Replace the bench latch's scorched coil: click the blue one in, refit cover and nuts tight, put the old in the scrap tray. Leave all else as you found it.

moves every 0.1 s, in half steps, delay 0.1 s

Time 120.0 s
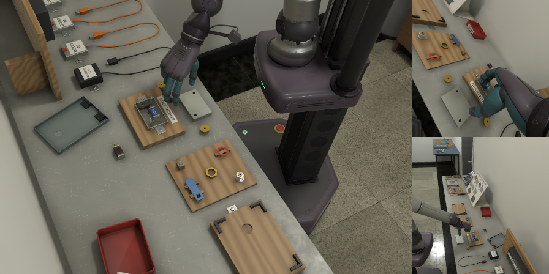C553 R498731460500600500444500417067t515505625i524588626m506588625r490540566l479539559e572629524

R521500512500526500500e526504521
R520500510500526500500e524504520
R520500510500526500500e523504518
R520504510500528500500e519504516
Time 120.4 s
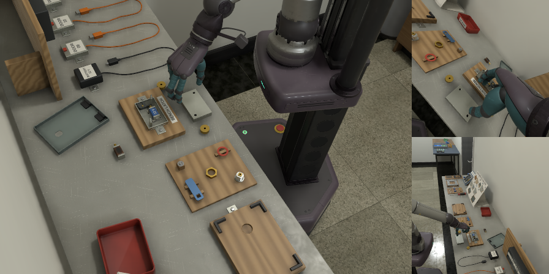C553 R502732462500600500431500427067t515505625i524588626m506588625r490540566l479539559e576629527

R519514512500534500500e512502509
R517524511500538500500e504500501
R514526508498534499500e498498493
R507520503498526499500e496498488
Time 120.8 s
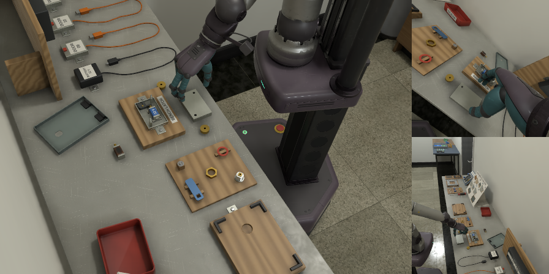C553 R505734464500600501419501442067t515505625i524588626m506588625r490540566l479539559e579629529

R504512501498516499500e498498489
Re498498493
hold
hold
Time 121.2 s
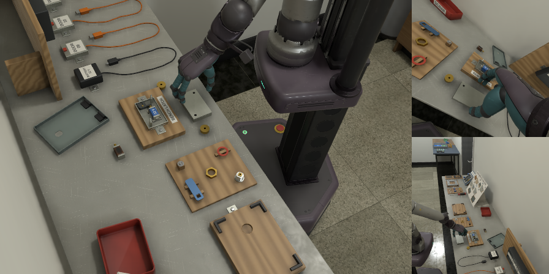C553 R506737464500600500412500452067t515505625i524588626m506588625r490540566l479539559e578629527

hold
R501522503500498500500
R502544501500496500500
R502556501
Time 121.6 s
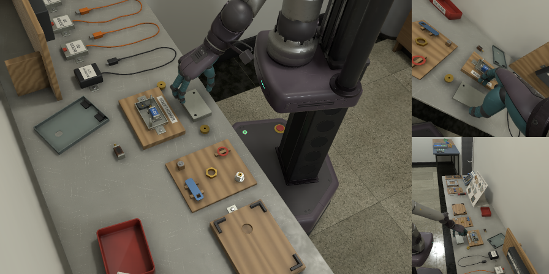C553 R506738464500600500412500452067t515505625i524588626m506588625r490540566l479539559e578629526

R500552500
R501536503
R501520503
hold
